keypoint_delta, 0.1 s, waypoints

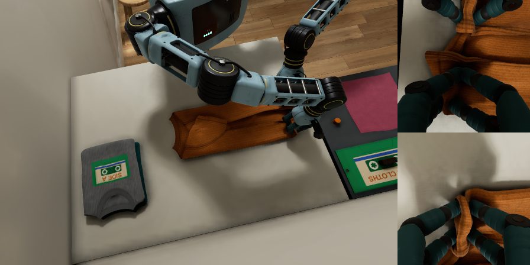R 312 737 298, -7 100 -2, -97 -7 -21, 3, tips 18 -8 130, 19 11 130, -19 9 130, -19 -10 131. L 295 730 408, 3 90 -44, -97 -7 -21, 0, tips 18 2 131, 19 -7 133, -19 -27 129, -19 -11 123. Base. Camera 754, -4 93 35, 100 4 0

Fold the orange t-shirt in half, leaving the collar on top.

R500498500496500499504501501t500527481i500459468m500460468r500542466 L500498501500499498500500498t500470477i500544462m500537483r500476477 B500500500
